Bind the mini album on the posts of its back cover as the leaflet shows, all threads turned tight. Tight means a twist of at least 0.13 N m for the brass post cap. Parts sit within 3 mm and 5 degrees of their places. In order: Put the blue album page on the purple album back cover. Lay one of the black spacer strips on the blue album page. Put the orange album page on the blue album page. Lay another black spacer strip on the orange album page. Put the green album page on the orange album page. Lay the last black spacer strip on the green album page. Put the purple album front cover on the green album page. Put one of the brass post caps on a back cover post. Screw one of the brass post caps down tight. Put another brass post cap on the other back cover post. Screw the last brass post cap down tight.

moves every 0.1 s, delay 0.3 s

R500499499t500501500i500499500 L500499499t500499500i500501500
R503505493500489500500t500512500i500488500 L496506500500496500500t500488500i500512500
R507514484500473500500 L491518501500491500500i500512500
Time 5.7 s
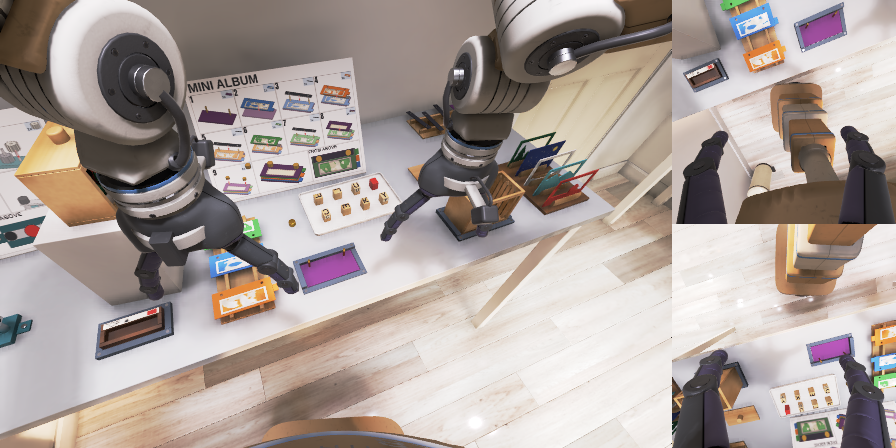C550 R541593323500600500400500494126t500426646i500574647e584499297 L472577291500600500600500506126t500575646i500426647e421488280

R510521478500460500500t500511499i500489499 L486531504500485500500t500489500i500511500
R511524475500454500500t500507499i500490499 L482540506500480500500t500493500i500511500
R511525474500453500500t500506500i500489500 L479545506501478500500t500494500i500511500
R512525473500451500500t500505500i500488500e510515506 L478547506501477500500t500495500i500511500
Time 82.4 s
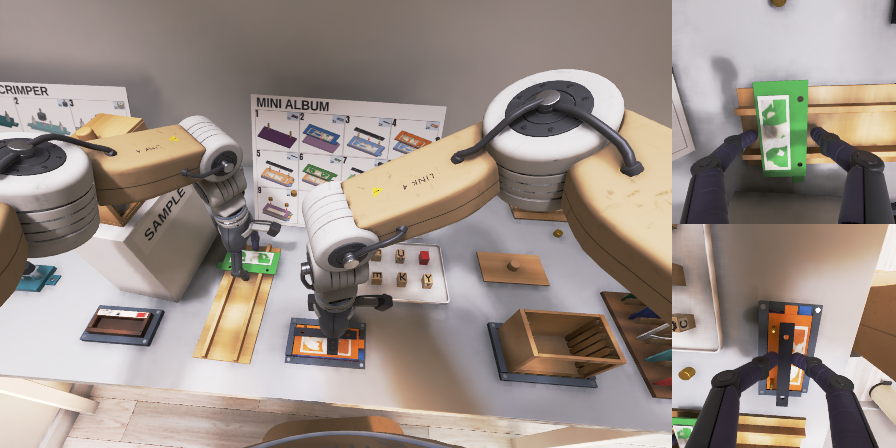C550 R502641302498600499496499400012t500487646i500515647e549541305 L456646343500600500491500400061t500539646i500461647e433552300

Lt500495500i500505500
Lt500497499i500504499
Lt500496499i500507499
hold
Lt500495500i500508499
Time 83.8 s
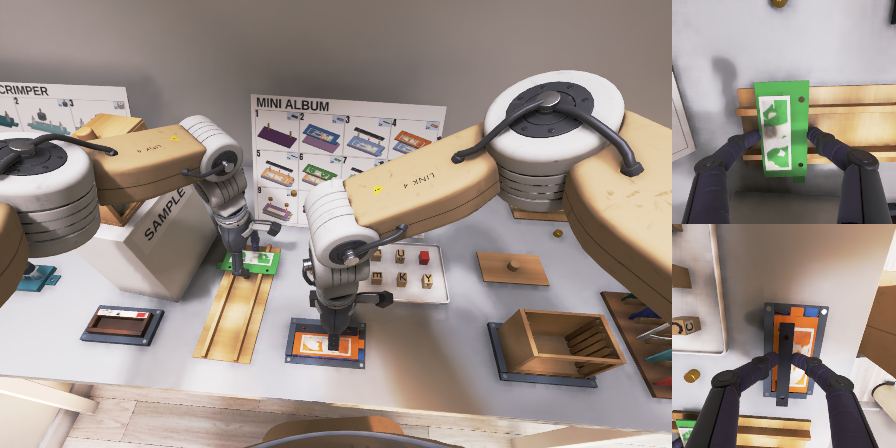C550 R503642304498600500496500400012t500487646i500515647e549541305 L456646343500600500491500400052t500534646i500466647e434552300

hold
hold
hold
hold
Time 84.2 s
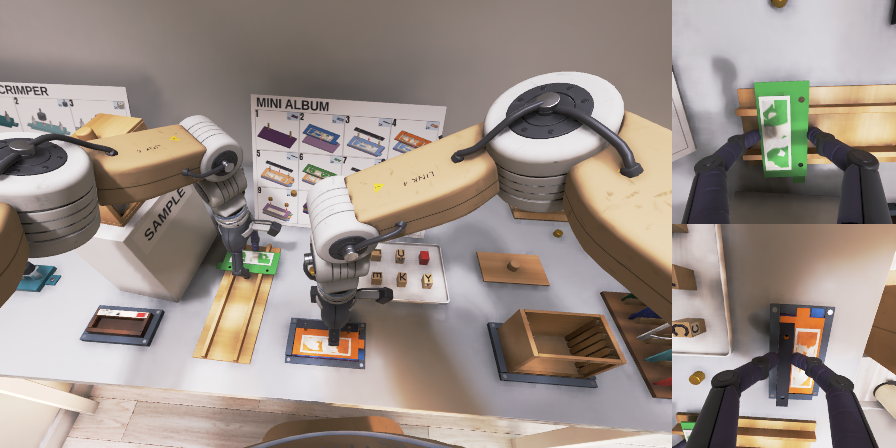C550 R503642305498600500495500400012t500487646i500515647e549542305 L456646343500600500491500400052t500534646i500466647e434552300

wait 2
R501499499
R501501499
R501502498
hold
R501500499
R501500499
R500501499
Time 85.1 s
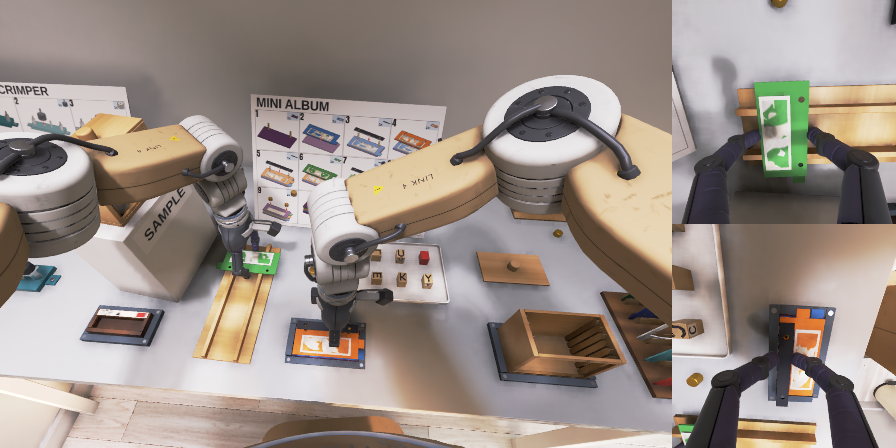C550 R503643305498600500495500400012t500487646i500515647e549542305 L456646343500600500491500400052t500534646i500466647e434552300

R500501499
R501501499
R501501499
R501502499
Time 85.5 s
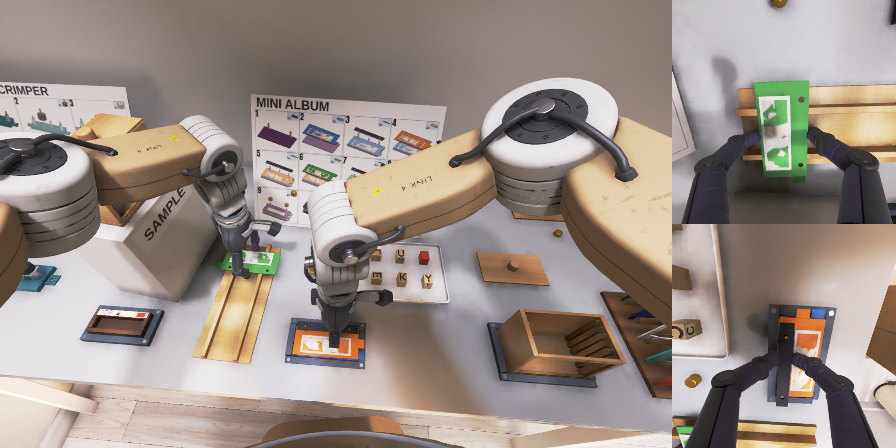C550 R503644305498600500495500400012t500487646i500515647e549543305 L456646343500600500491500400052t500534646i500466647e434552300

R501502499
R501501499
hold
hold
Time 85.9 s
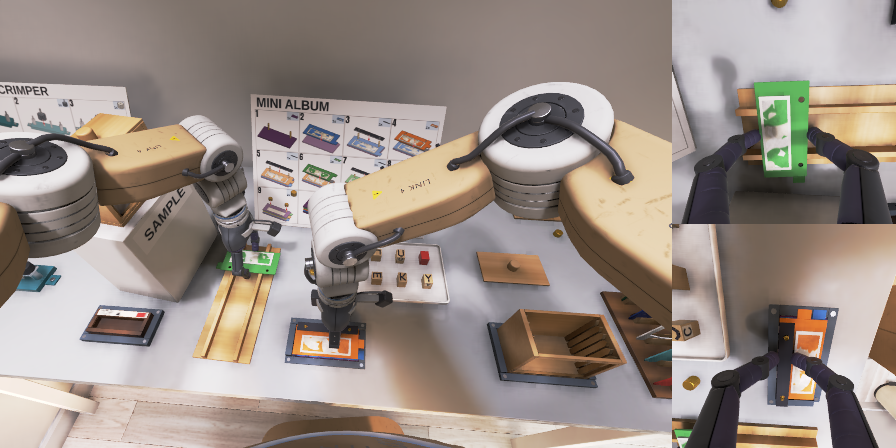C550 R503645305498600500495500400012t500487646i500515647e549544305 L456646343500600500491500400052t500534646i500466647e434552300

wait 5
Rt500505498i500494498
Rt500502499i500498499
Rt500499500i500501500
Rt500497500i500503500
Rt500495500i500505500
Rt500494500i500505500
Rt500497500i500505500
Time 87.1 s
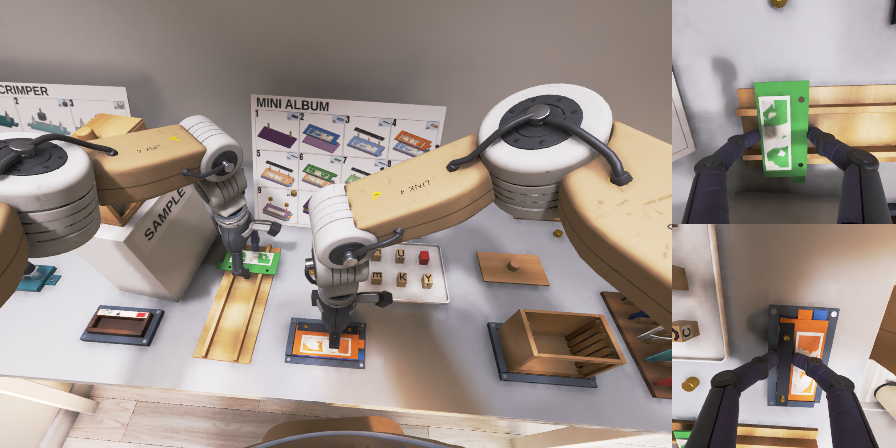C550 R503645305498600500495500400013t500486646i500515647e549544305 L456646343500600500491500400052t500534646i500466647e434552300

hold
R500496499 L500496498
R501487499 L501485497
R504477499500502500500i500499500 L502475495500503500500
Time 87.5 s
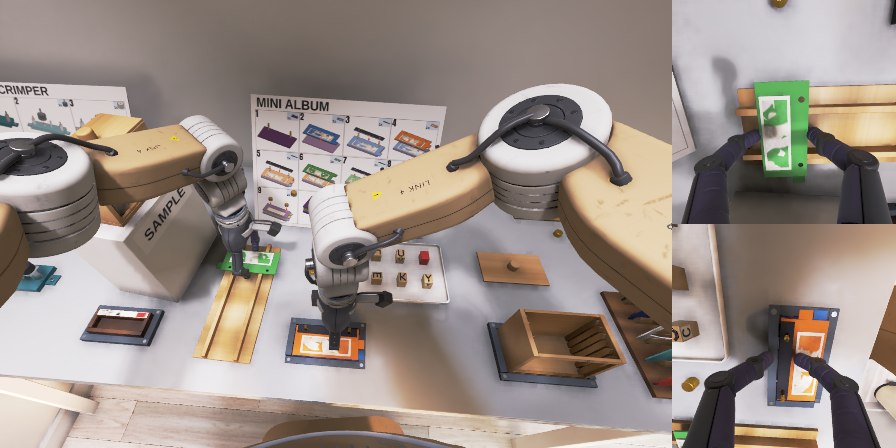C550 R503645305498600500495500400023t500480647i500519647e549544305 L456646343500600500491500400052t500534646i500466647e434552300

R514472499500512499500i500498500 L507476489500516500500
R526473498499525499500 L514484482500530500500
R536475498499535500500i500498500 L518492478500539500500
R542477498500540500500 L521496475500544500500
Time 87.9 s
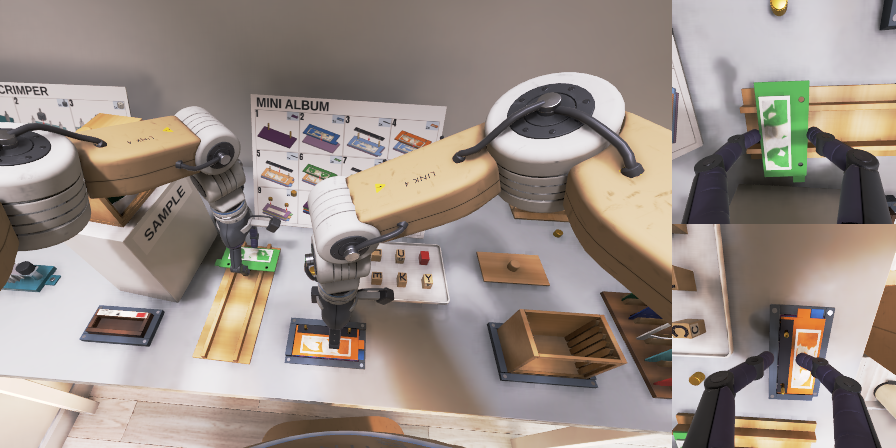C550 R504641305498600500494500400025t500480647i500521647e550541305 L456641343500600500489500401052t500534646i500466647e431549300

R545478498499542499500e545489504 L522498474500546500500e506490502
R544479498499542499500e542486501 L522499474499545500500
R544478498499542499500e539479497 L520499475499545500500
R544478497499543499500e542479495 L521499474500546500500
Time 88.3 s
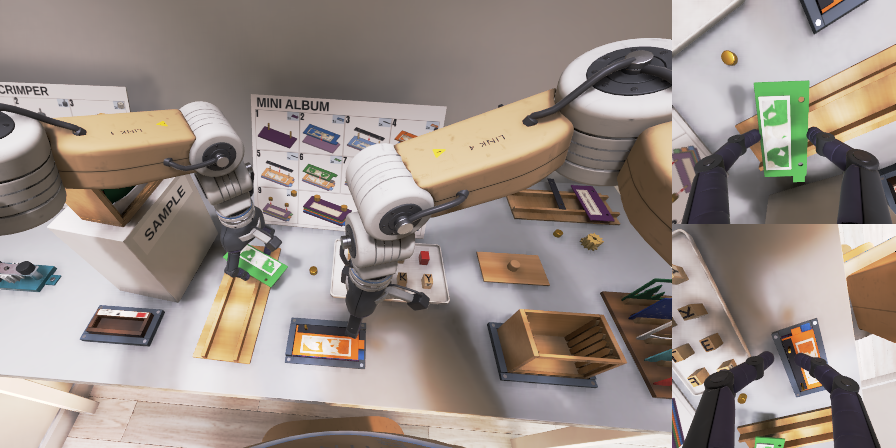C550 R517631305498600501451500413022t500480647i500519647e565536309 L463637335501600501441501419052t500534646i500466647e428544300

R543478497499542499500e539475491 L521498474500546500500
R540480498499539499500e537478489 L521498475500545500500
R531484498499530499500e529485490 L521499475500546500500
R519489498499519499500e517492493 L521498475500545500500
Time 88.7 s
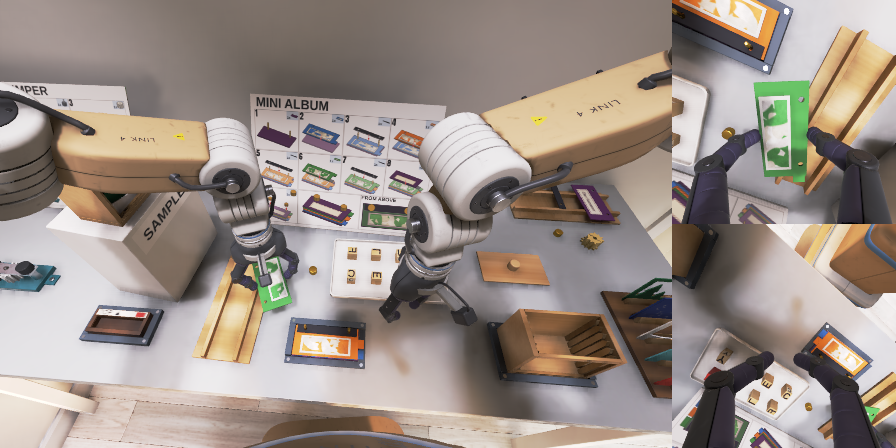C550 R535622305499600501410499456022t500480647i500519647e583528308 L472637325501600500404501472052t500534646i500466647e431540301

R510494498499511499500 L520499475500546500500
R505496499499506499500 L519499475499545500500
L520498475500546500500
R500498499500501500500 L520499475500546500500
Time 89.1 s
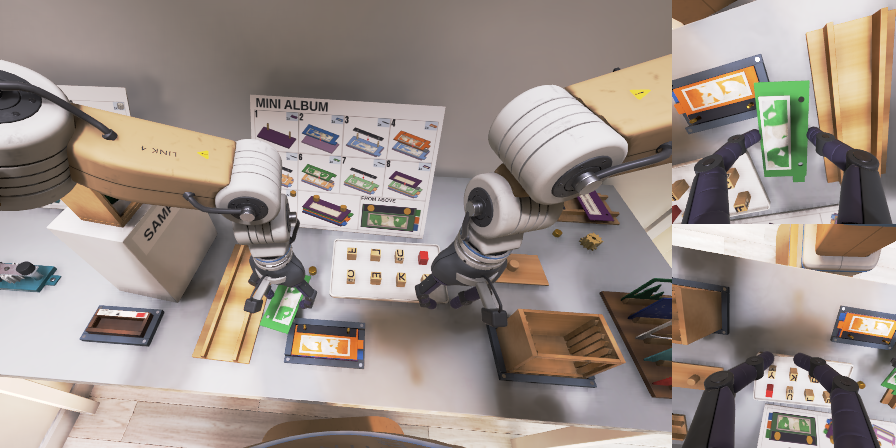C550 R548616305500600501400500498022t500480647i500519647e595521304 L481637315500600500407500536052t500534646i500466647e438537301

L519500476500545500500
L518502477500544500500e519503496
L515506480500537500500e513514498
L512508484500527500500e510516497
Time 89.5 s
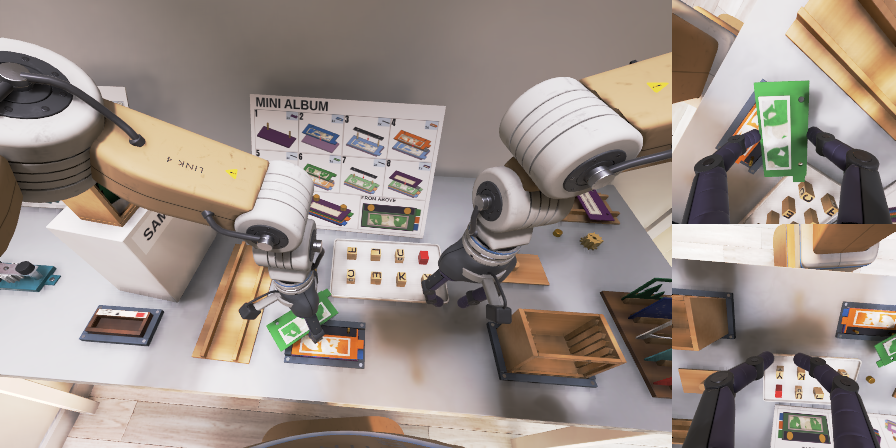C550 R549615305500600500400500504022t500480647i500519647e596521304 L489637305500600500448500585052t500534646i500466647e446534300

L508507489500517499500e507512499
L504504493500509500500e505508499
L502501497500504500500e501505499
L500499498
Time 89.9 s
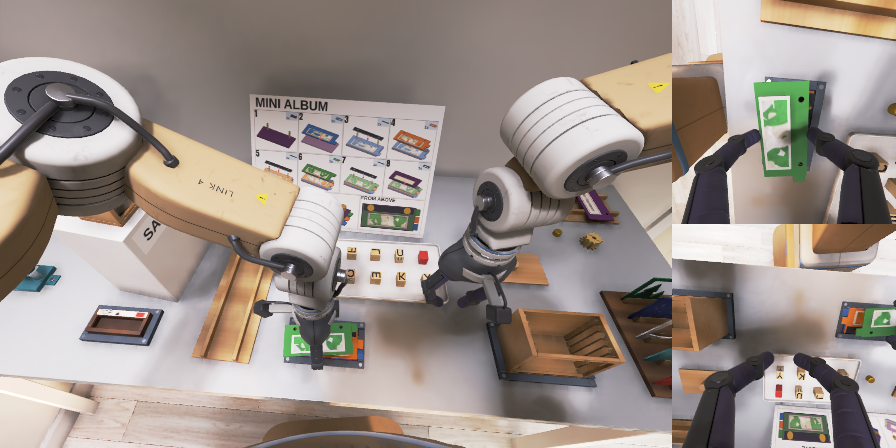C550 R549615305500600500400500504022t500480647i500519647e596521304 L496640298500600500498500600052t500534646i500466647e453537299

hold
hold
hold
hold
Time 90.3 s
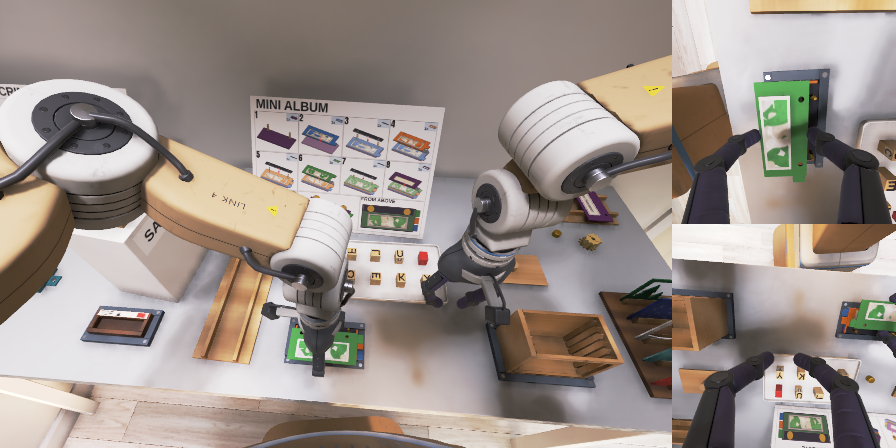C550 R549616305500600500400500504022t500480647i500519647e596522304 L497642296500600500507500600052t500534646i500466647e454540298

hold
R498498498
R497498498 L498499500
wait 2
R499499499
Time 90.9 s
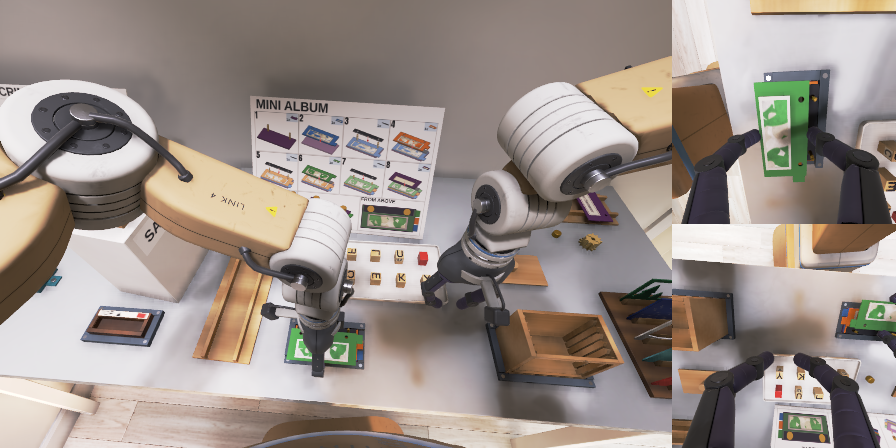C550 R549616304500600500400500504022t500480647i500519647e596522304 L497642296500600500507500600052t500534646i500466647e454540298

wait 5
L500500503501500499500
L501500507
L502501508500499499500
L502500506500499499500
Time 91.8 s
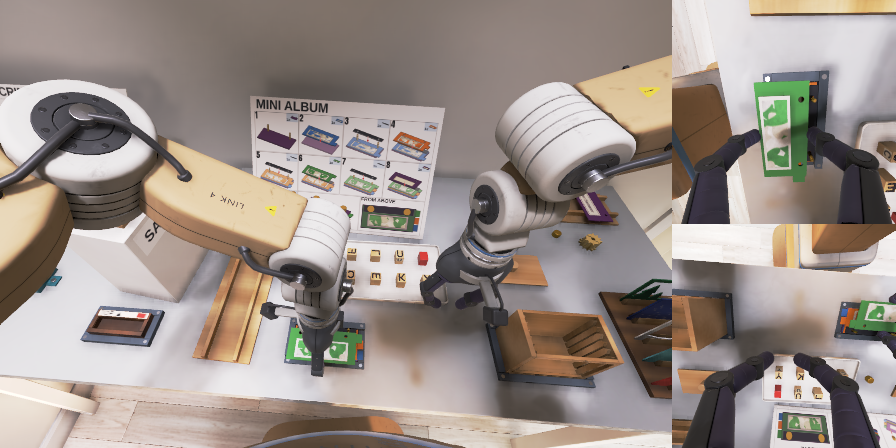C550 R549616305500600500400500504022t500480647i500519647e595522304 L497642296500600500507500600052t500534646i500466647e454540298

L501500504
hold
hold
L499499499
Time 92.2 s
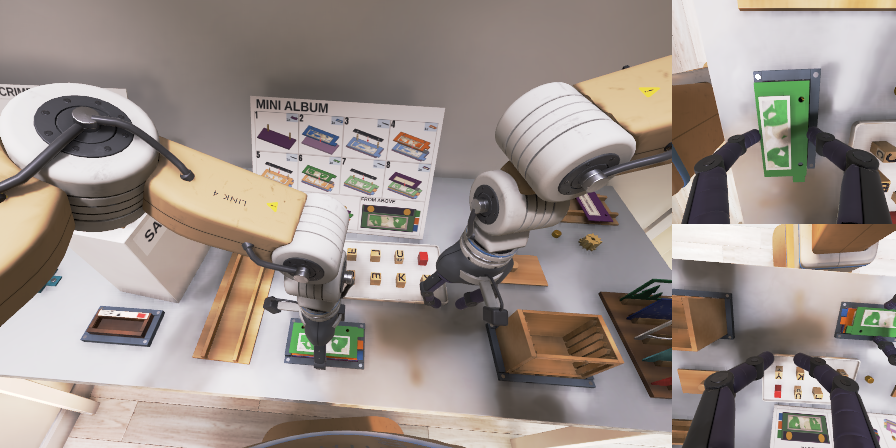C550 R549616305500600500400500504022t500480647i500519647e595522304 L498643299501600500506500600052t500534646i500466647e454541298

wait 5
L499499499
L500501499500499500500
L500502499
L499501499
L499501499
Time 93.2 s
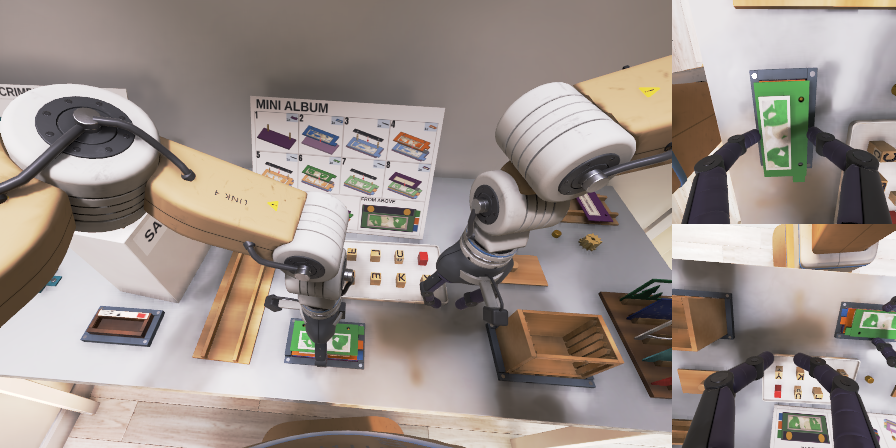C550 R549616305500600500400500504022t500480647i500519647e595522304 L498643300501600500506500600052t500534646i500466647e454541298

hold
L499501499
L499501499
L499501499e497508501
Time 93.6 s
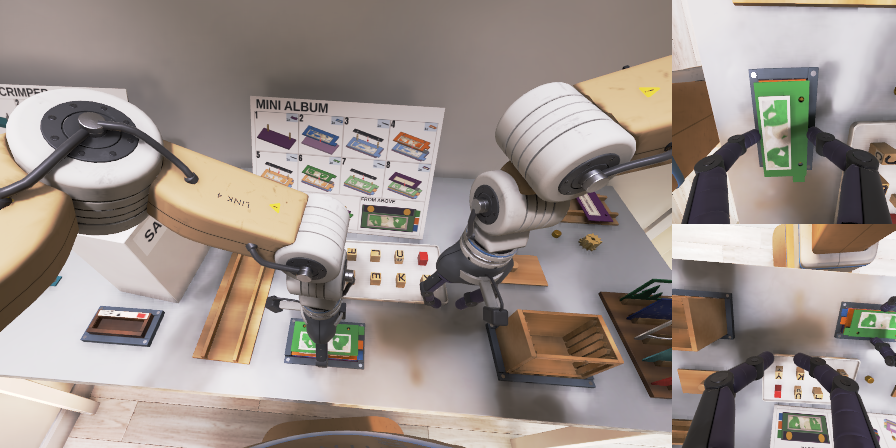C550 R549616305500600500400500504022t500480647i500519647e595522304 L498644300501600500505500600052t500534646i500466647e454542298

L499501499e497511501
L499502499e497509500
L499502499e498506499
Le500507500
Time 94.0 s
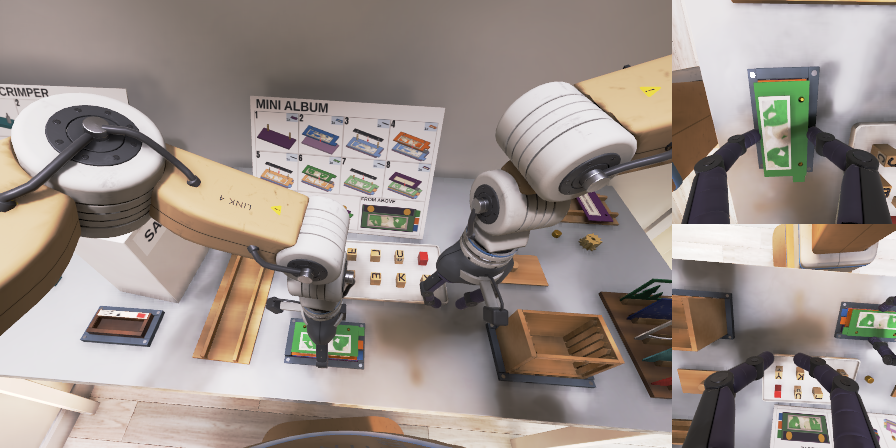C550 R549615305500600500400500504022t500480647i500519647e596521304 L498644300501600500505500600052t500534646i500466647e454543298

L499500499
hold
hold
hold
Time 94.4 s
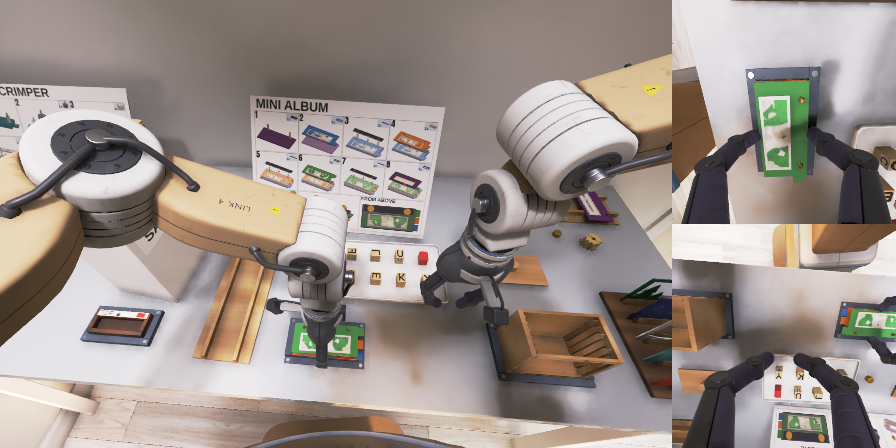C550 R549615305500600500400500504022t500480647i500519647e596521304 L498646300501600500505500600052t500534646i500466647e453546298

Lt500497499i500503499
Lt500499500i500501500
Lt500502500i500498500
L499499498t500505500i500496500
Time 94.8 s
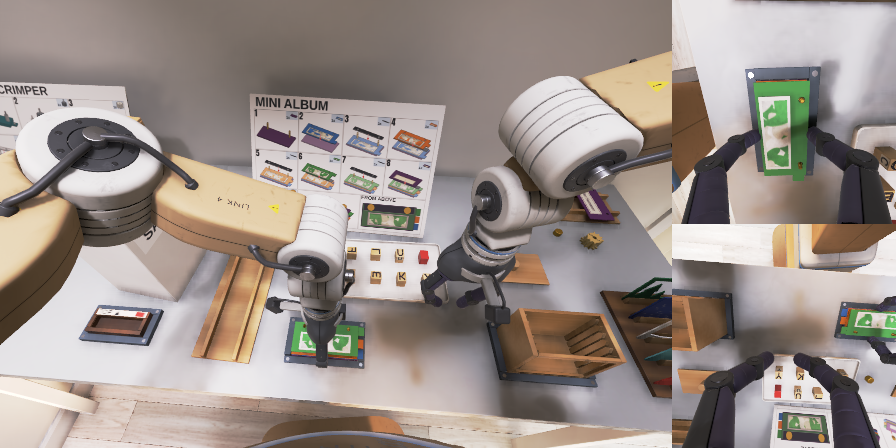C550 R549615304500600500400500504022t500480647i500519647e596521304 L498645300501600500505500600052t500534646i500466647e453546298

Li500496500
Lt500504500i500497500
Li500499500
Lt500501500
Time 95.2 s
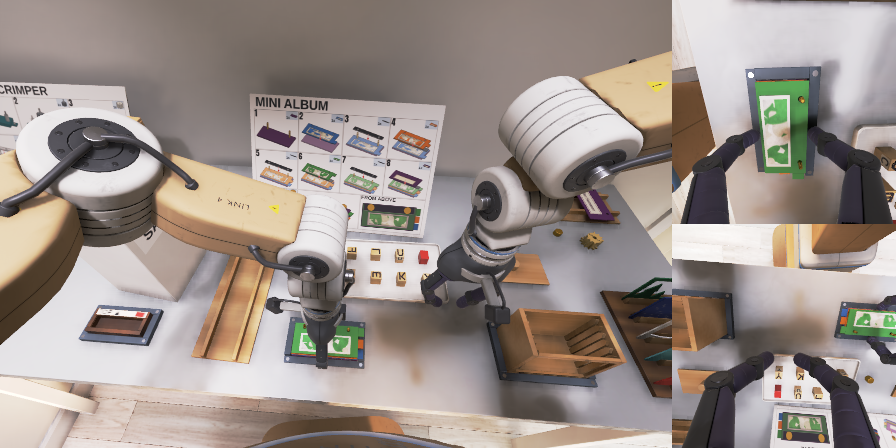C550 R549615304500600500400500504022t500480647i500519647e596521304 L498645300501600500505500600058t500537646i500463647e453546298

L499492499
L498480499t500499500
L489474499500492500500
L476477498500477500500
L465484498500464500500
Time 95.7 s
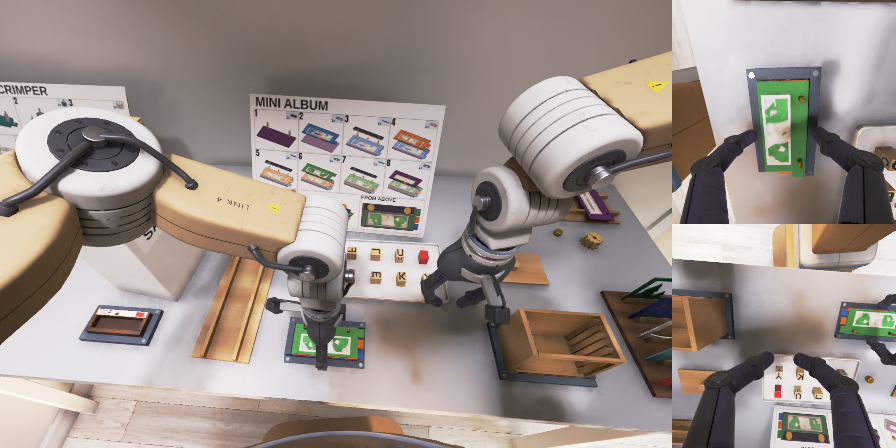C550 R549615304500600500400500504022t500480647i500519647e596521304 L498644300501600500505500600062t500540646i500461647e453545298

L458489498499457500500
L456492497499455500500e457498502
L456492497499455500500e459490500
L455491497499454501500e460488498
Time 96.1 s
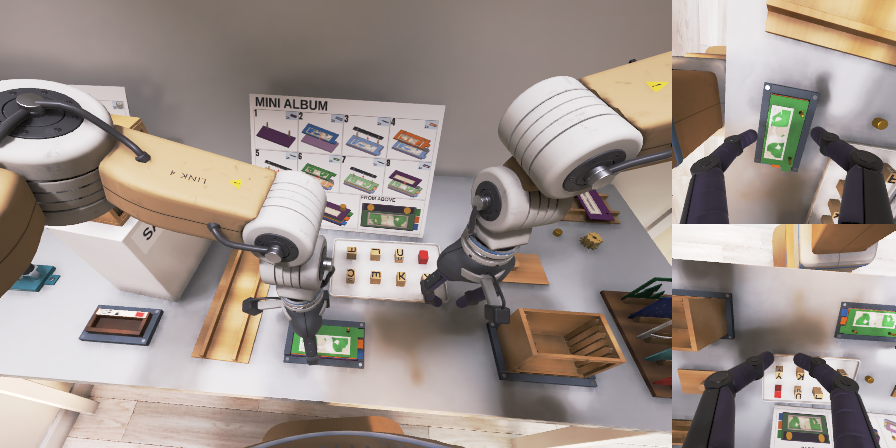C550 R549615305500600500400500504022t500480647i500519647e595521304 L490636300501600501477499597062t500539646i500461647e442541301

Re500503500 L455492497499454501500e457494495
L455490498499454500500e455496492
Re499502501 L456491498499455500500e459489489
L461493497499460501500e467488489
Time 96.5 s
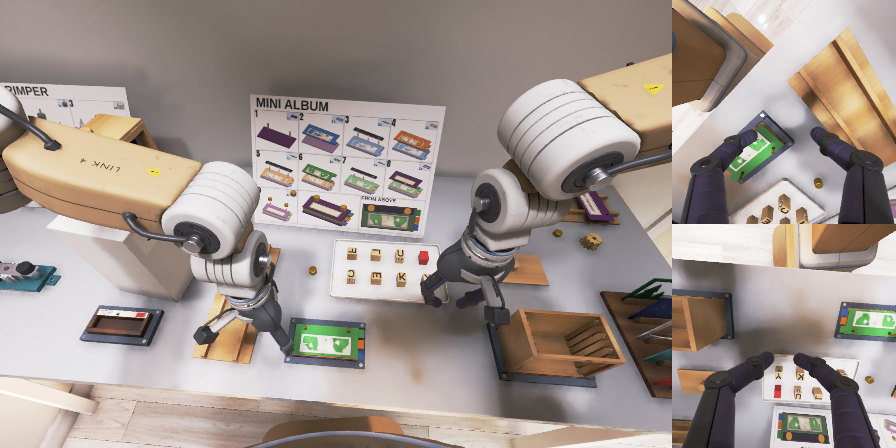C550 R549615304500600500400500504022t500480647i500519647e596521304 L472633299501600501423500564062t500539646i500461647e425538301

L471494498499470501500e474492491
L482496498500481501500e484497493
L490497499500490500500
L495499498500495500500
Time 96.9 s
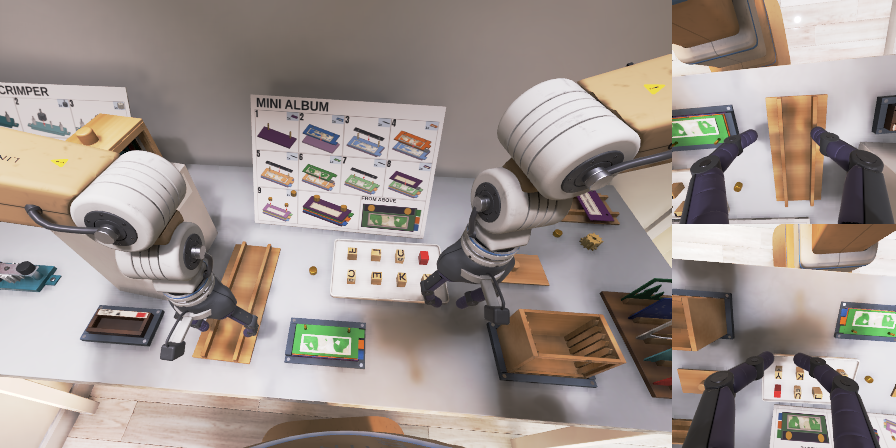C550 R549615305500600500400500504022t500480647i500519647e596522304 L455630299501600501400501506062t500539646i500461647e408535296

L499497500500498500500
hold
hold
hold
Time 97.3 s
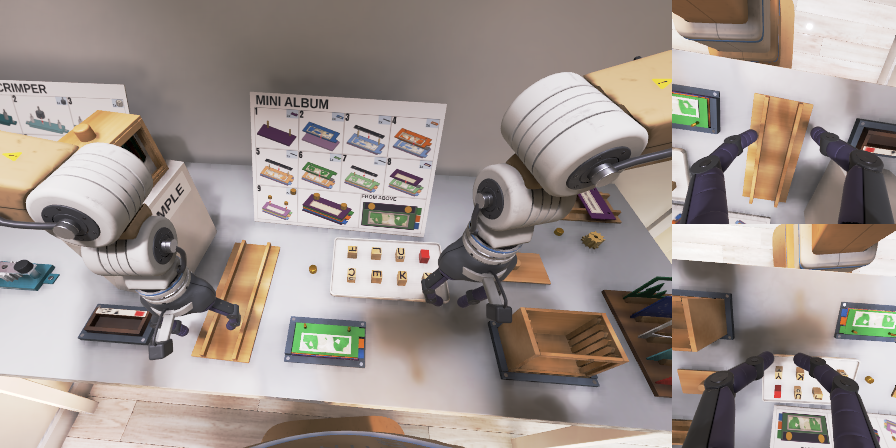C550 R549614304500600500400500504022t500480647i500519647e597521304 L449628298501600500401501486062t500539646i500461647e402533294

hold
hold
L501499498
hold
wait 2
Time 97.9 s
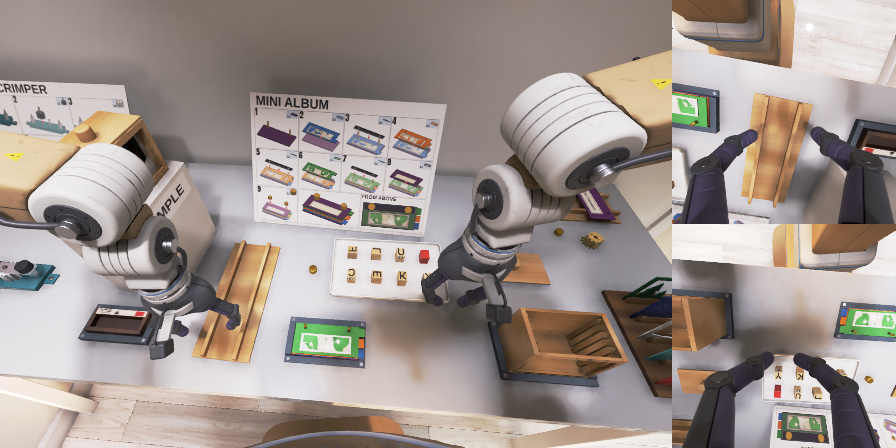C550 R549614304500600500400500504022t500480647i500519647e596521304 L449628299500600500401500486062t500539646i500461647e403533294

Lt500502500i500498500
Lt500510502i500490502
Lt500522502i500477502
Lt500527501i500472501
Lt500523499i500475498
Lt500513498
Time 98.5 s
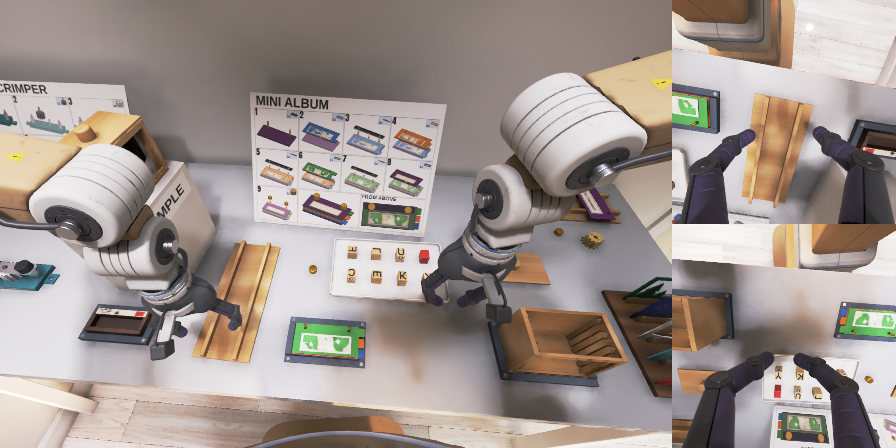C550 R549614304500600500400500504022t500480647i500519647e596521304 L449628298500600500401500486073t500545648i500456648e403533294

Lt500508498i500493498
Lt500505498
Lt500502499
Lt500488500i500511500
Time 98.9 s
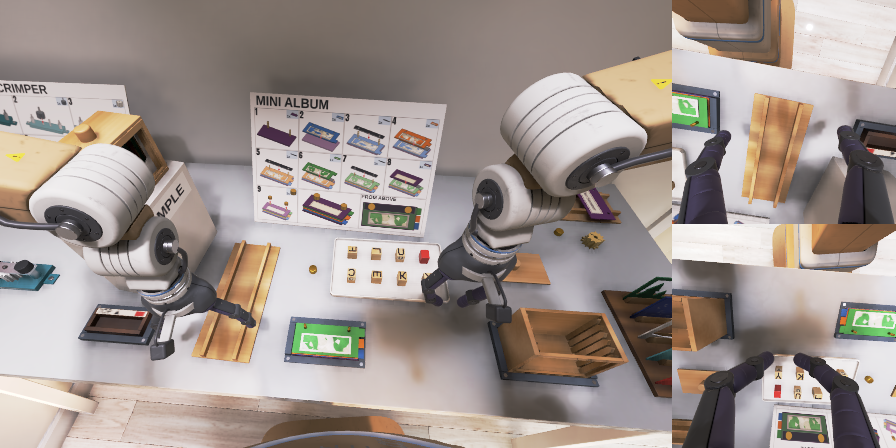C550 R549614304500600500400500504022t500480647i500519647e596521304 L449628298500600500401501486126t500572647i500428647e403533294

L500498499t500487500
Lt500489499i500511499
Lt500493499i500510499
Lt500494500i500511500
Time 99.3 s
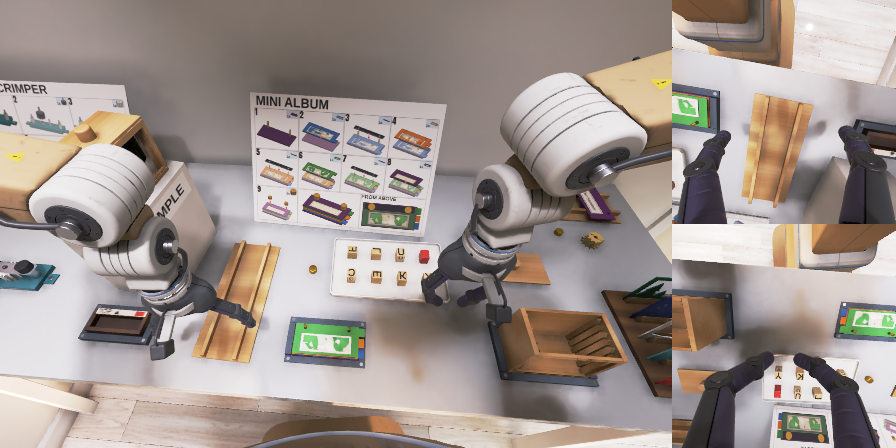C550 R549614304500600500400500504022t500480647i500519647e596521304 L449628298500600500401500486119t500568647i500433647e403533294

Lt500494500i500512500
Lt500494500i500512500
Lt500493500i500512496
Lt500493500i500512490
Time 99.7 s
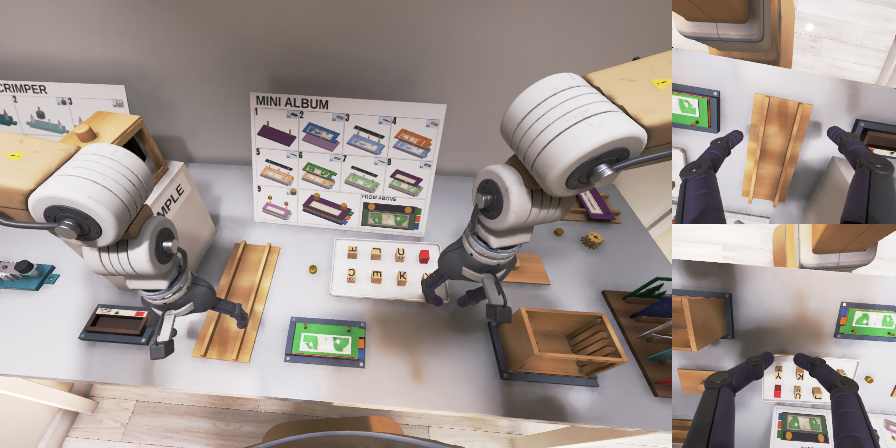C550 R549614304500600500400500504022t500480647i500519647e596521304 L449628298500600500401501486095t500558646i500446647e403533294

Lt500492500i500513485
Lt500492497i500511488
Lt500492494i500510493
Lt500492491i500505498
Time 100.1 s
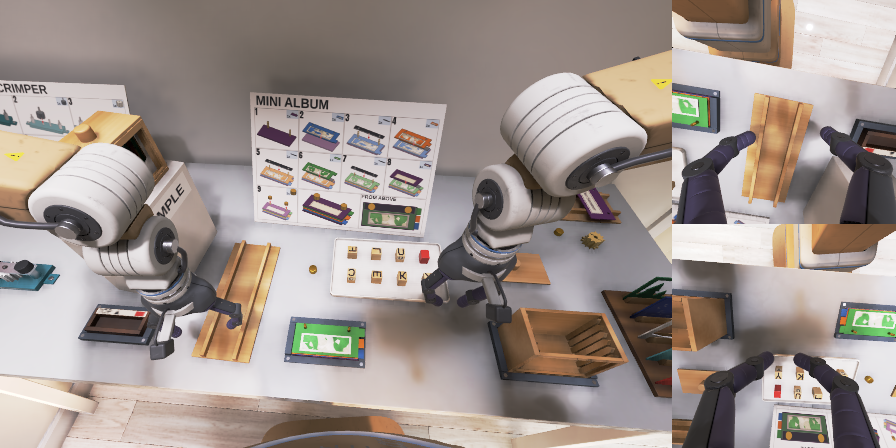C550 R549614304500600500400500504022t500480647i500519647e596521304 L449628298500600500401501486071t500549646i500462640e403533294

Lt500488487i500505499
Lt500489490i500504500
Lt500491494
Lt500494498i500502500
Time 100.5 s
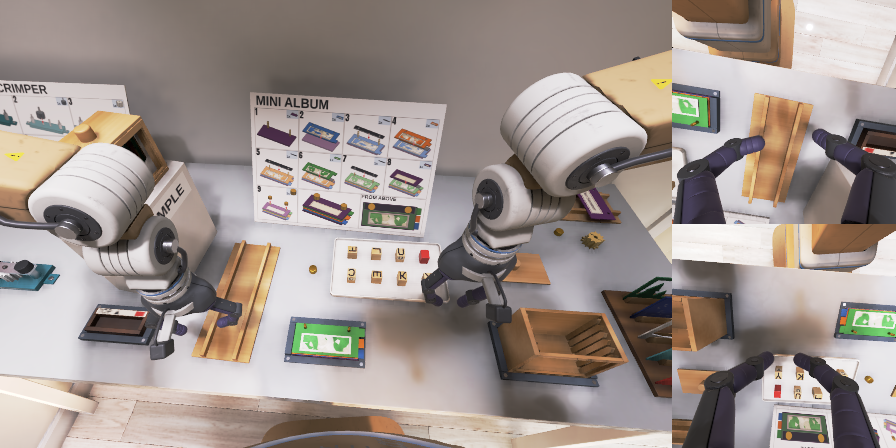C550 R549614304500600500400500504022t500480647i500519647e596521304 L449628298500600500401501486049t500538639i500473631e403533294

Lt500498501
Lt500505503i500504498
Lt500498500i500500499
Lt500496498i500499500
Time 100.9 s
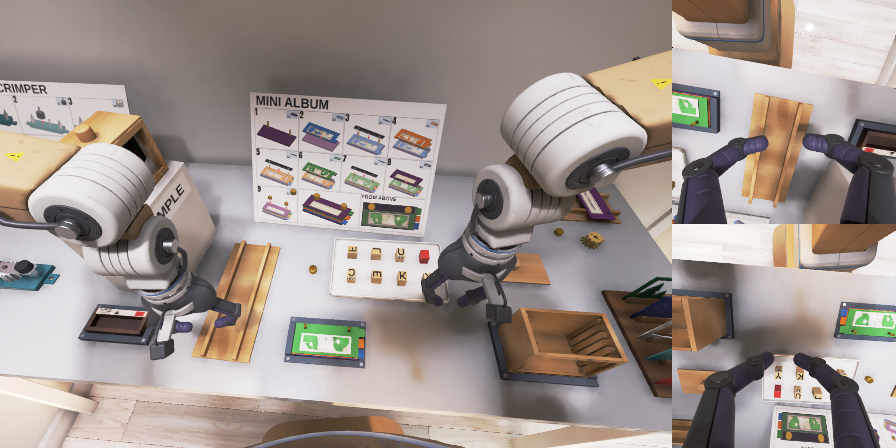C550 R549614304500600500400500504022t500480647i500519647e596521304 L449628298500600500401501486034t500527630i500476631e403533294

hold
Lt500498499
hold
hold
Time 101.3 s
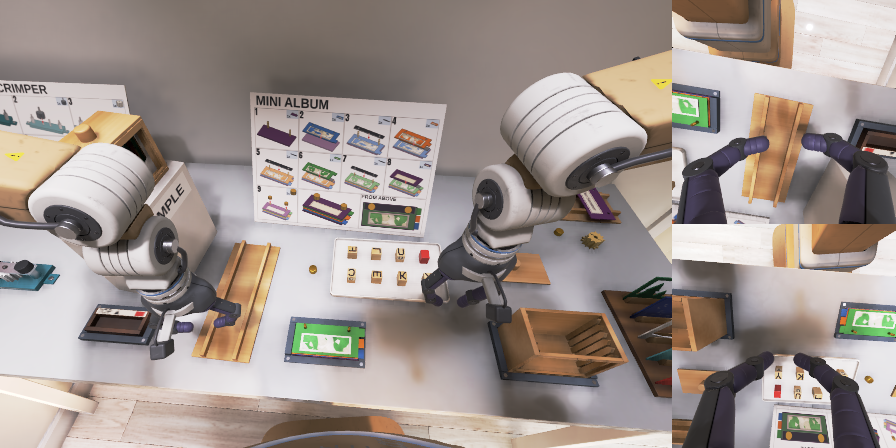C550 R549614304500600500400500504022t500480647i500519647e596521304 L449628298500600500401500486032t500525631i500477630e403533294

B499499502
B496494508
B492488517
B487482527
B483476536
B479469544
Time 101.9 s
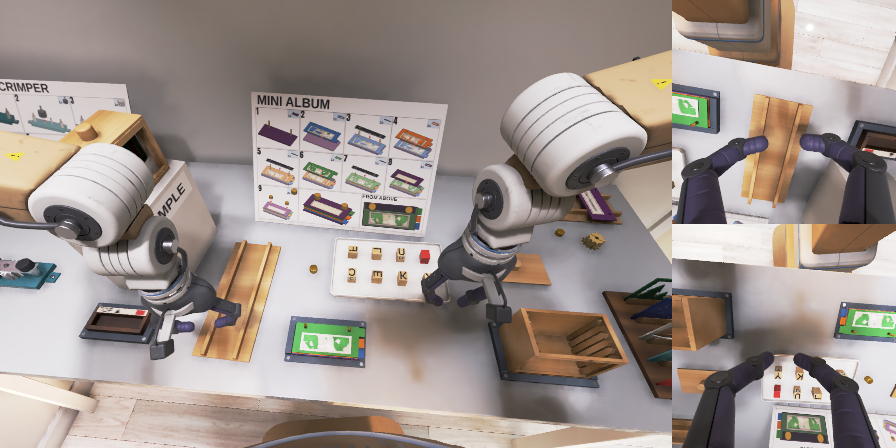C550 R549614304500600500400500504022t500480647i500519647e597521303 L450628298501600500401501486032t500524630i500476631e403533294

B476463552
B473459559
B471455565
B469451570
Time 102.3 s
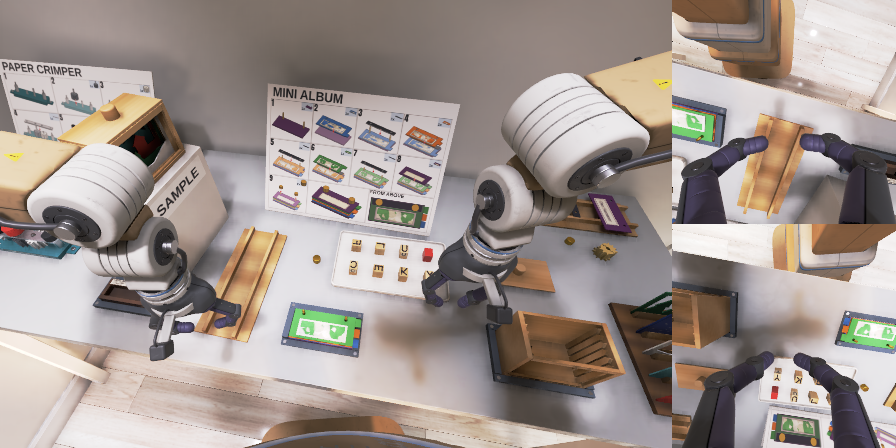C550 R549614304500600500400500504022t500480647i500519647e597521303 L450628298501600500401501486032t500524630i500476631e404533294

B467447575
B466446576
B465445578
B465445578
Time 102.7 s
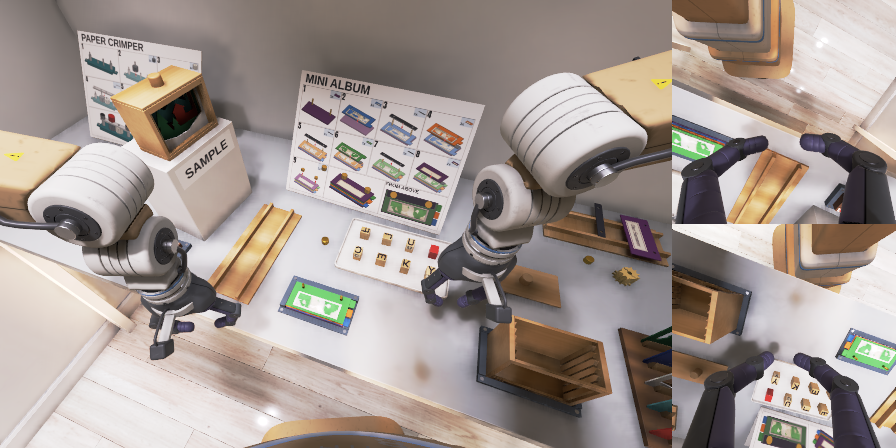C550 R549614304500600500400500504022t500480647i500519647e597521304 L450628298501600500401501486032t500524630i500476631e403533294

B466445577
B467447575
B469450571
B471454565
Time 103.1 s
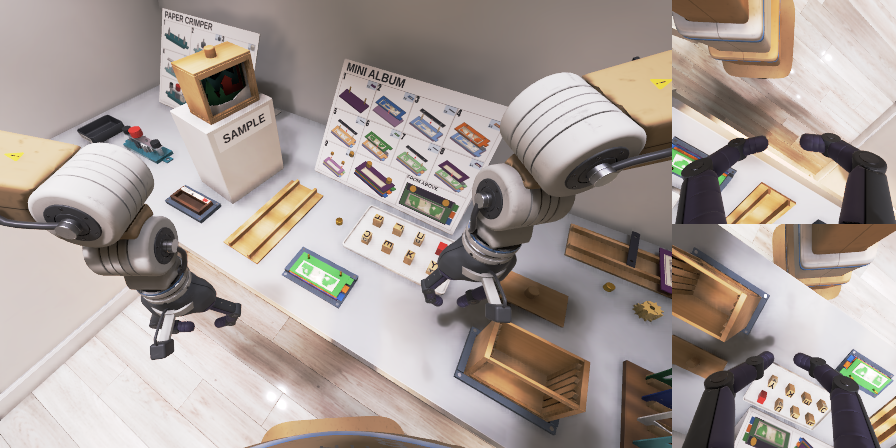C550 R549614305500600500400500504022t500480647i500519647e597521304 L449628299501600500401501486032t500524630i500476631e403533294

B472457561
B476464552
B479469544
B483474537
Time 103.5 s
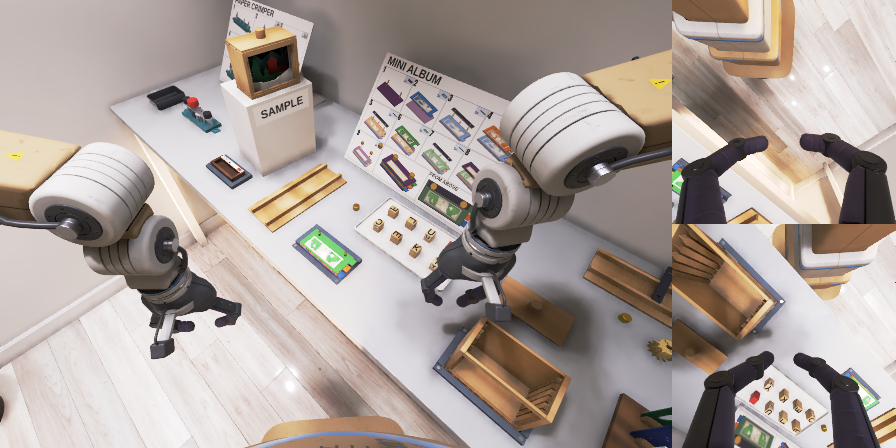C550 R549614305500600500400500504022t500480647i500519647e596521304 L449628299501600500401501486032t500524630i500476631e403533294

B487481528
B491487519
B496494509
hold
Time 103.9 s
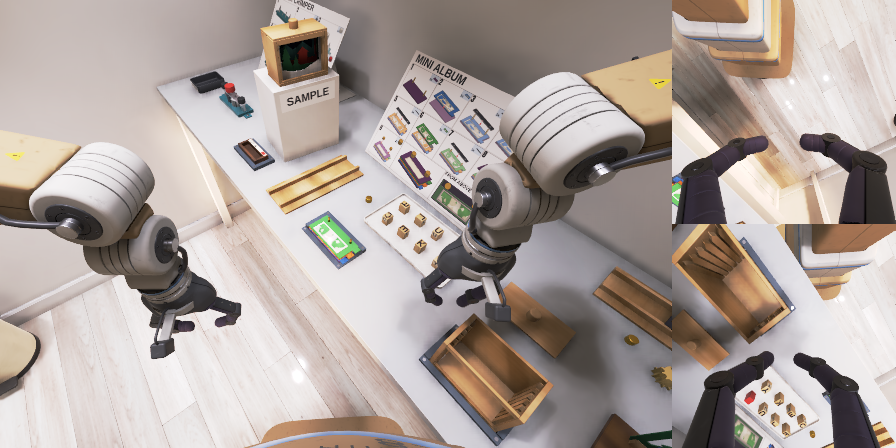C550 R549614305500600500400500504022t500480647i500519647e596521304 L449628299500600500401500486032t500524630i500476631e402533295

hold
hold
hold
hold
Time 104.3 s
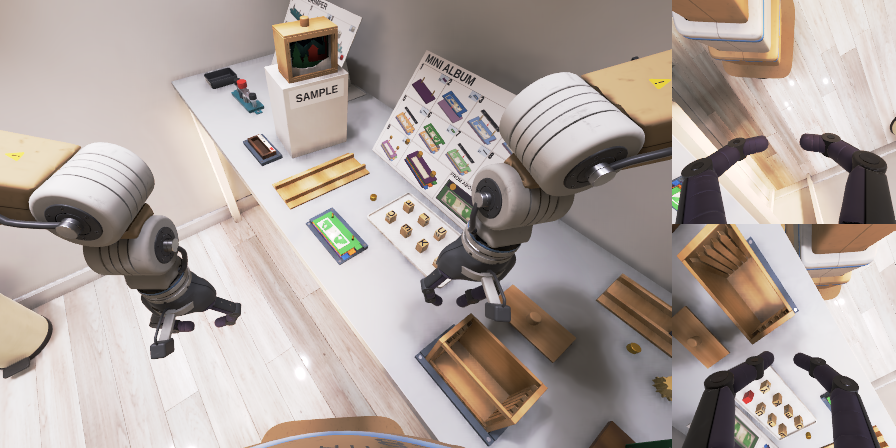C550 R549614305500600500400500504022t500480647i500519647e596521304 L449628299500600500401500486032t500524630i500476631e402533294

hold
hold
R513499501500503500500
R528500502500506500500
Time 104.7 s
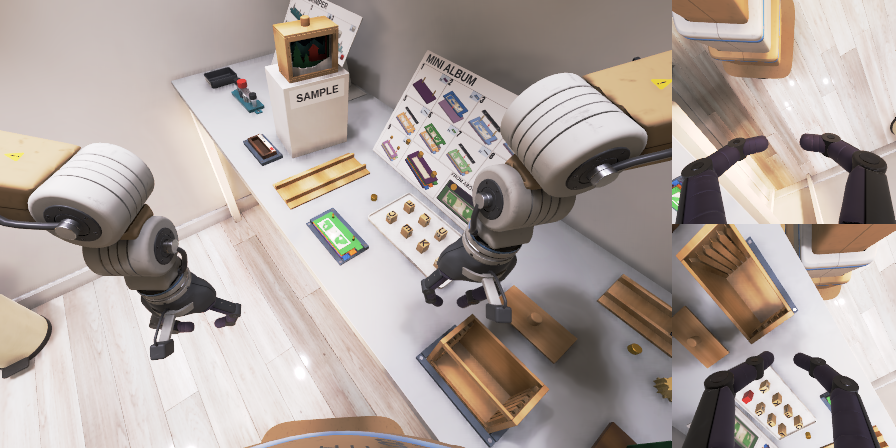C550 R549614304500600500400500504022t500480647i500519647e596521304 L449628298500600500401500486032t500524630i500476631e403533294

R543501503500510500500
R551502504500512500500
R554502506500512500500
R554502506500512499500e542504470
